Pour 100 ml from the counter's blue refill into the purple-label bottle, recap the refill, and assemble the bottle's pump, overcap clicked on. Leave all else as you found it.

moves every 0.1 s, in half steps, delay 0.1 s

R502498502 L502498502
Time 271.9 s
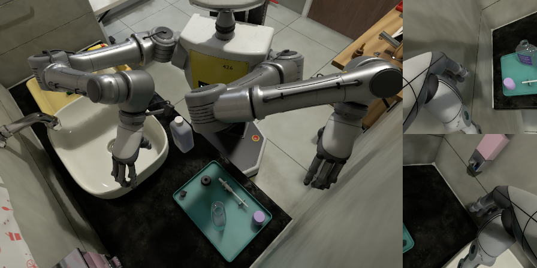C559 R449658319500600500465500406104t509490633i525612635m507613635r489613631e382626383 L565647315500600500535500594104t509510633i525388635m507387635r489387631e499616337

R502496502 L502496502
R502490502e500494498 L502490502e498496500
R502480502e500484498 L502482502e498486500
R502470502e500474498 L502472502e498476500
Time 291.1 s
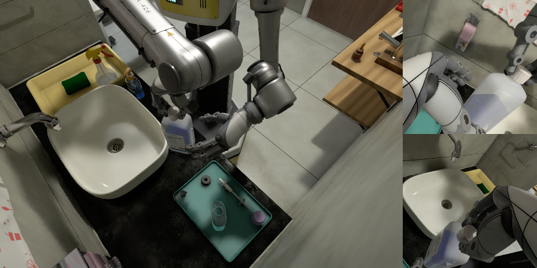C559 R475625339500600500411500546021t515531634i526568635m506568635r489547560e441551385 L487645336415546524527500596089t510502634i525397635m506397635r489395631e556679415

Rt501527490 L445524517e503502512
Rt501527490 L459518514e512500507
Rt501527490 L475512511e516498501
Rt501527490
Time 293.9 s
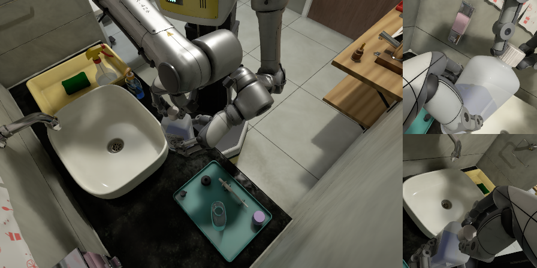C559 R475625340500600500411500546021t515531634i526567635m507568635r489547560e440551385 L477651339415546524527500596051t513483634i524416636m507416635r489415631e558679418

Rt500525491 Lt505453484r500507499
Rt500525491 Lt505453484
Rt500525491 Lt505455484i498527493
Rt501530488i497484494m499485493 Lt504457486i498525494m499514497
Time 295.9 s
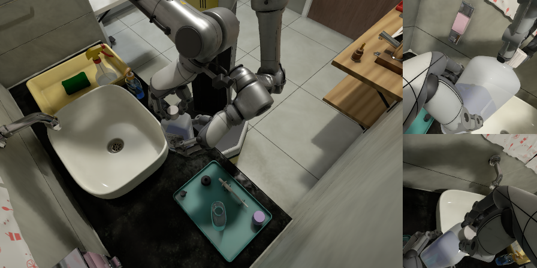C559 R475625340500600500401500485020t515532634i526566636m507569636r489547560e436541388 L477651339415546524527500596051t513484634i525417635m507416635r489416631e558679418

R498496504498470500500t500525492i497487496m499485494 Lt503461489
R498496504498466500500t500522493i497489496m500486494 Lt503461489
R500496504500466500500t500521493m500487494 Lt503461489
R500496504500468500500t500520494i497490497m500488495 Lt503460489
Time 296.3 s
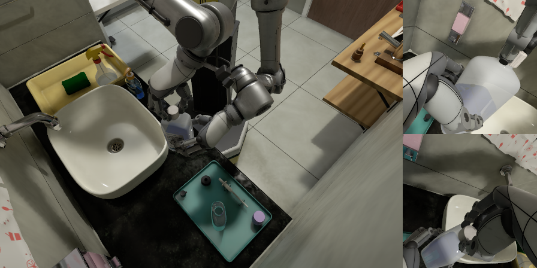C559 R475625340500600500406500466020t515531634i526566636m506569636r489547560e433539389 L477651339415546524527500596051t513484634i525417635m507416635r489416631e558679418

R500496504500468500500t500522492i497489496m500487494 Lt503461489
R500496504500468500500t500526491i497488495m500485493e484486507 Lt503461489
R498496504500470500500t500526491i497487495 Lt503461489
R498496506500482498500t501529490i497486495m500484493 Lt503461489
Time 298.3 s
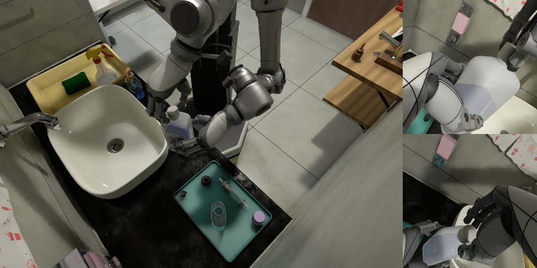C559 R475624340500600500420500440037t514524634i526577635m507577635r489544569e428534391 L477651339415546524527500596051t513484634i525417635m506416635r489416631e558679418

Ri500499500r500500502 Lt503461489
R500498502500502500500 Lt503461489
R500498502500516500500r500500501 Lt503461488
R498498504500534500500 Lt503461488
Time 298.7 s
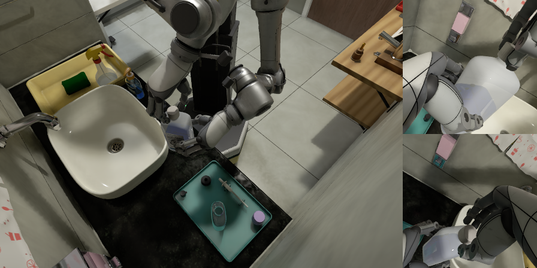C559 R475624340500600500417500444035t514525634i526576635m507577635r489544571e429535391 L477651339415546524527500596051t513484634i525417635m506416635r489416631e558679418

R498500504500566500500 Lt503461488
R500500504500592500500 Lt503460488i498523495m500512497
R500500502500604502500 Lt503459488
R498498502500608502500 Lt503459488
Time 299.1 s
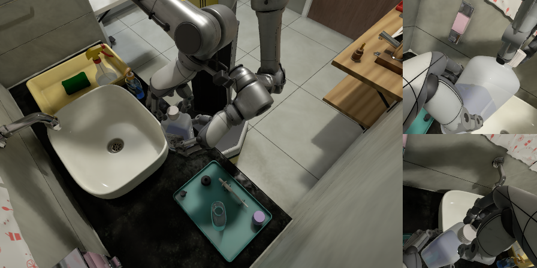C559 R475624340500600500400500490035t514525634i526576635m507577635r489544571e435540389 L477651339415546524527500596051t513483634i524417635m506416635r489416631e558679418

R498500504500608500500 Lt503459488
R498500504500608500500e519566483 Lt503459488
R498500504500608500500e511560485 Lt503459488
R498498504500608500500 Lt503460488
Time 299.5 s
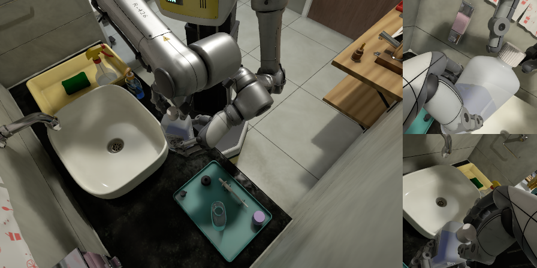C559 R475624340500600500429500571035t514525634i526576635m507577635r489544571e441555384 L477651339415546524527500596051t513483634i524416635m506416635r489416631e558679418

R498498504500608500500e473552487 Lt503460488
R496500504500608498500 Lt503459488
R496500504500608498500 Lt503459488
R496498504500608498500 Lt503459488
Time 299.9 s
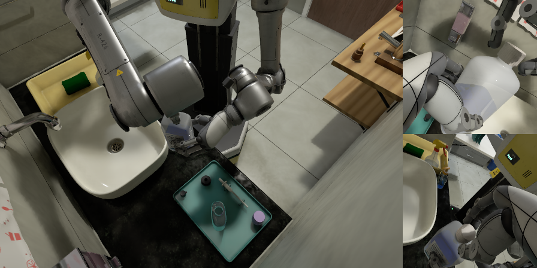C559 R476625340499600500500500600035t514525634i526576635m507577635r489544571e431563381 L477651339415546524527500596051t513483634i524416635m506416635r489416631e558679418

R496498504500608498500 Lt503459488
R498498506500608498500 Lt503459488
R498496506500610496500 Lt503459488
R498496504498610496500 Lt503459488
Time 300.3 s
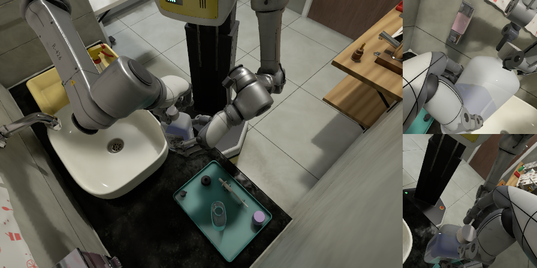C559 R475625340498600501563501578035t514525634i526576635m507577635r489544571e415562383 L477651339415546524527500596051t513483634i524416635m506416635r489416631e558679418

R498496504498610496500 Lt503460488
R498496504498608498500 Lt503460488
R498494504498608498500e437436547 Lt503459488
R500496506496602496500 Lt503459488
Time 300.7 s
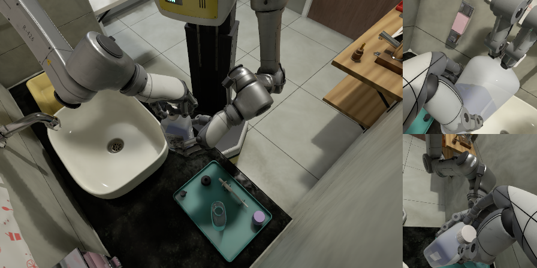C559 R475625340498600501600502500035t514525634i526576635m507577635r489544571e392550393 L476651339415546524527500596051t513483634i524416635m506416635r489416631e558679418

R500496506496564496500 Lt503459488
R498496504498524498500 Lt502459488
R498498502498504498500 Lt502459488
Lt502459488
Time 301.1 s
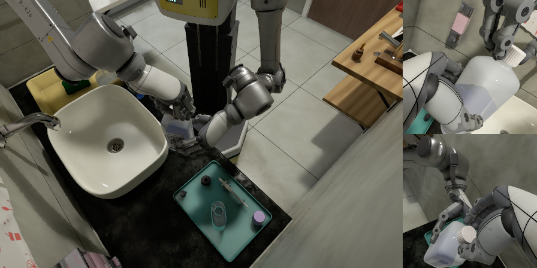C559 R475624340500600500596500472035t514525634i526576635m507577635r489544571e390543397 L477651339415546524527500596051t513483634i524416635m506416635r489416631e558679418

Lt502459488i499523495
Rt500501500m500498500 Lt502460488
Rt501505500i500496500m500495500 Lt502460488
R496498504t501508500i500493500m500492500 Lt502460488
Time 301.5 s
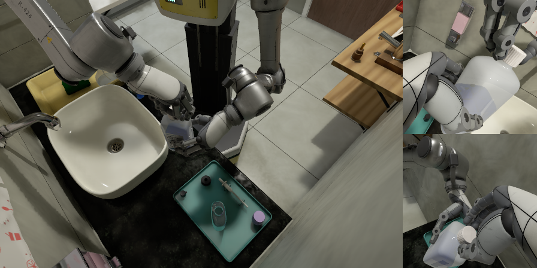C559 R475624340501600500596499472033t515526634i526576635m507575635r489544571e390543397 L477651339415546524527500596051t513483634i525417635m506416635r489416631e558679418

Rt502510500i500490500m500493500 Lt502460488
R496498504500498500500t501504500i500494500m500495500 Lt502460488
R498498504500484500500t500501499i500501500m500499499 Lt502460488
R498498504500466500500t502518494i498494498m500492496r500500498 Lt502460488
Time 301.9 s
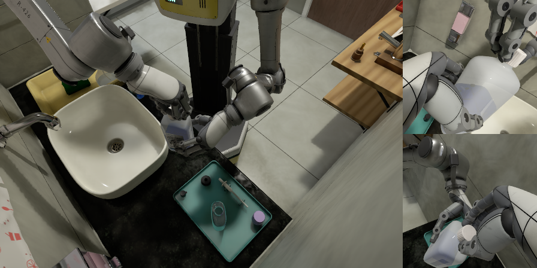C559 R475624340500600500596499474024t515530635i526570636m507570636r489544571e389543397 L477651339415546524527500596051t513483634i525417635m506416635r489416631e558679418

R500498504500436502500t504534486i497486495m499485493r500500497 Lt502460488
R498498502500408502500t506543479i497479492m499478490r500500497 Lt502460488
R500498502500394500500t505542480i497478492r500500497 Lt502460488
R502498502502392500500t505541480i497478491m499477489r500500497 Lt502460488
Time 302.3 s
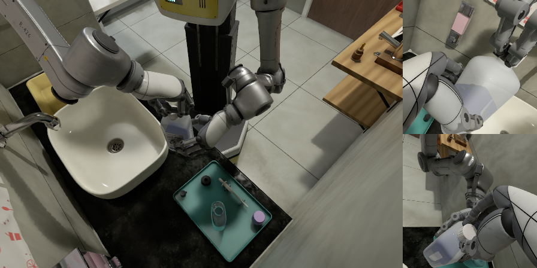C559 R474624340501600499594500534020t516533633i526570635m506570635r489544568e395557390 L476651339415546524527500596051t513484634i525417635m507416635r489416631e558679418

R502498504502390502500t505541480r500500497 Lt502460488
R502496506500390502500t505541480m500478489r500500497 Lt502460488
R502496506500392502500t504539481i497480492m503480490r500501497 Lt502460488
R502498504500392504500t504539481r500501497 Lt502460488
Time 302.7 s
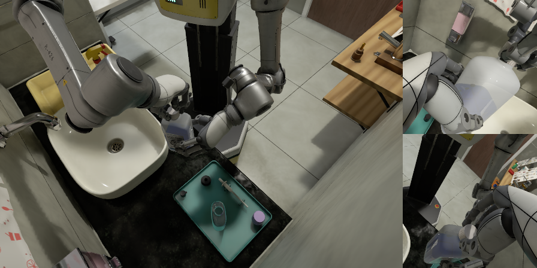C559 R474624340502600500542499591019t516533633i526569635m504569635r489544564e416564382 L477651339415546524527500596051t513484634i525417635m507416635r489416631e558679418

R500498504500392504500t504539482i497481493r500501497e618500494 Lt502460488
R500496506500390504500t503538482r500501498 Lt502460488
R500496506498390504500t503537482m501480490 Lt502460488
R500496506498392504500t503537483i496482493r500502499 Lt502460488i498522495
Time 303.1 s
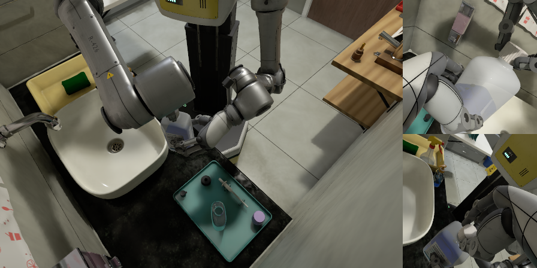C559 R475624340502600500466500594019t516533633i527569635m505569635r489545561e435561382 L477651339415546524527500596051t513484634i525417635m507416635r489416631e558679418

R498496506498392504500t503536484m501481491 Lt502460488
R498498506500390504500t502536484 Lt502460488
R500498504500390504500t502536484 Lt502460488
R500496504498392502500t502535485 Lt502460488
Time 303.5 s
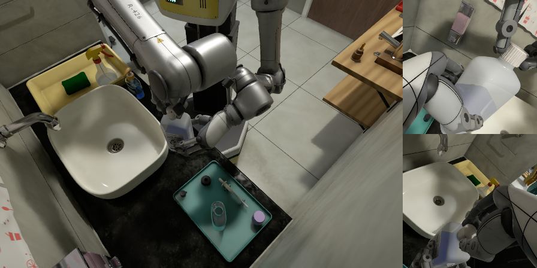C559 R475624340501600501409500542020t516533633i526569635m506569635r489547560e440550385 L476651339415546524527500596051t513484634i525417635m507416635r489416631e558679418

R498496504498392502500t502535485 Lt502460488
R496496504498390502500t502535485i497482494e469436524 Lt502460488
R496496504498390502500t502535485 Lt502460488
R498496506500398500500t502535485 Lt502460488i499523495
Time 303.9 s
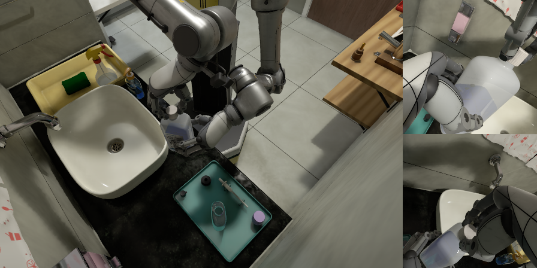C559 R475624340500600500406500466020t516533633i526569635m506569635r489547560e433537390 L477651339415546524527500596051t513483634i524416635m506416635r489416631e558679418

R500496504500434500500t502535485 Lt502459488
Rt501534485m500481491 Lt502459488
Rt501534485 Lt502459488
Rt501533486i497483494 Lt502460488
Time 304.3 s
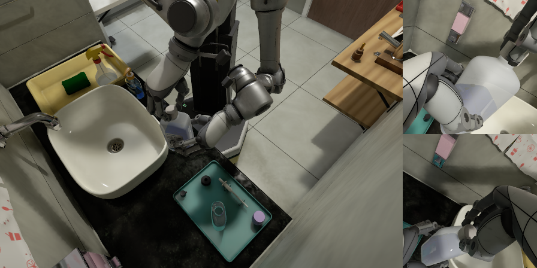C559 R475624340500600501419500441020t516533633i526569635m506569635r489547560e428533392 L477651339415546524527500596051t513483634i525417636m506416635r489416631e558679418

Rt501533486 Lt501460488
Rt501533486 Lt501460488
R496498504t501533486 Lt501460488
R496498504t501533486 Lt501460488
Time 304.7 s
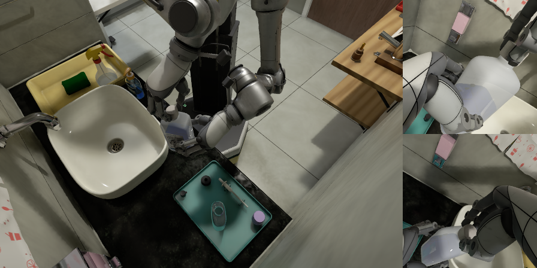C559 R475624340500600500419500441020t516533633i527569635m506569635r489547560e428533392 L477651339415546524527500596051t513483634i525417636m506416635r489416631e558679418

Rt501533486m500482491 Lt501460488
Rt501533486 Lt501460488
Rt501533487 Lt501460488
Rt501533487 Lt501460488
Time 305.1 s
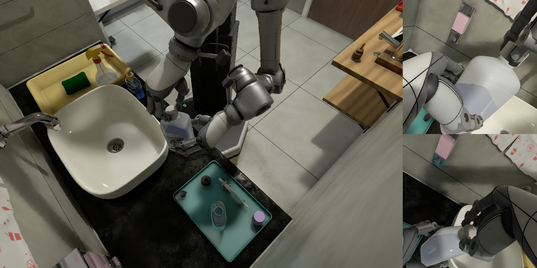C559 R475624340500600500419500441020t516533633i527569635m506569635r489547560e428533392 L477651339415546524527500596051t513483634i525417636m506416635r489416631e558679418

Rt500517494i498492497m500490496 Lt501460488
Rt500501500i500501500m499500500 Lt501460488
Rt500500499m500501500 Lt501460488
Rt500500499i500501500 Lt501460488
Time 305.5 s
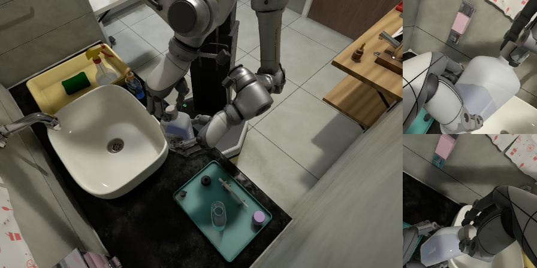C559 R474624340500600500419500441023t515531634i527570635m506571636r489547560e428533392 L477651339415546524527500596051t513483634i525417636m506416635r489416631e558679418

Rt500500499m501501500 Lt501460488
Ri500501500 Lt501460488
Rt499496500i500505500m500505499 Lt501460488
Rt499494501i499507500m500507499r500498505 Lt501460488
Rt499494501i499505500m500505499 Lt501460488
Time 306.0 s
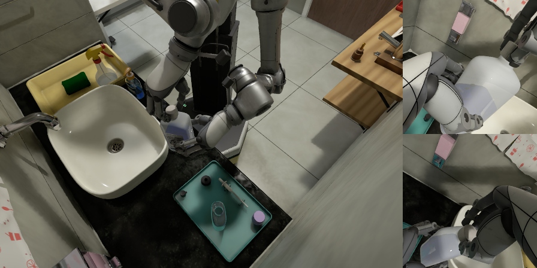C559 R474624340500600500419500441029t515528633i527573635m507574635r489547560e428533392 L477651339415546524527500596051t513483634i525417636m507416635r489416631e558679418

Rt499497501i499501500m500501500r500499506 Lt501460488
Rt500500501r500499506 Lt501460488r501505500
Rt500501500r500499505 Lt501460488
Rr500499504 Lt501460488
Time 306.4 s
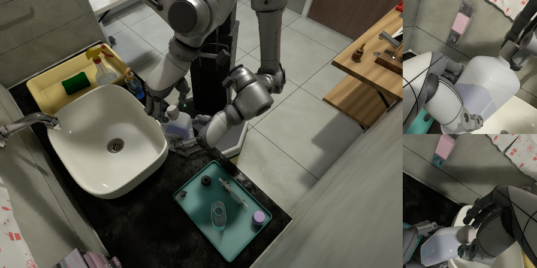C559 R474624340500600500419500441036t514524635i526576635m507577635r489544569e428533392 L477651339415546524527500596051t513483634i525417636m507416635r489416631e558679418

Rr500499502 Lt501460488
R498498504500508500500 Lt501460488
R498498504498522500500 Lt501460488
R500498502498548500500 Lt501460488
